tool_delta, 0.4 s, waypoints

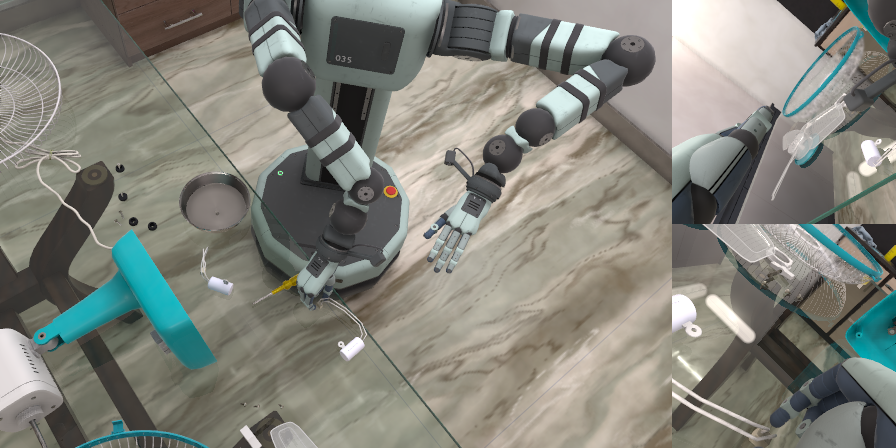R 84 1115 474, 14 98 -15, -74 0 -67, 10, tips 13 24 104, 13 56 105, 5 37 62, -8 34 55. L 306 962 529, -19 92 -34, 45 39 80, 24, tips 47 -87 62, 23 -122 80, 4 -125 91, -15 -121 82. Camera 1133, 9 86 51, 99 -11 0

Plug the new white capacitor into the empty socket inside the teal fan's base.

R500500505500500500499t500501501i500498501m499500500r500500501 L500500500500500500499t500500501i500500500m500499498r500500500
